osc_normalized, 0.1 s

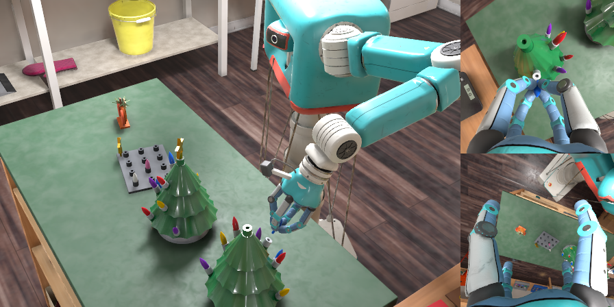R 340 -120 489, 0 0 -100, 1 100 0, 126, tips 0 -73 123, 72 0 123, 0 72 123, -72 0 123. L 290 649 198, 46 6 -89, 56 -79 24, 7, tips 0 10 122, 10 0 122, 0 -10 123, -10 0 122. Base. Camera 534 1375 970, -15 -77 -62, -98 18 1

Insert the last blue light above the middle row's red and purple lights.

[0.000, 0.000, 0.000, 0.000, 0.000, 0.000, -1.00, 0.000, 0.000, 0.000, 0.000, 0.000, 0.000, 0.000, 0.000, 0.000, 0.000, 0.000, 0.000, 0.004, 0.000, -0.020, 0.012, -0.015, 0.000, 1.00, 0.000, 0.000, 0.000, 0.000, 0.000, 0.000, 0.000, 0.000, 0.000, 0.000, 0.000, 0.000, 0.000, 0.000, 0.000]
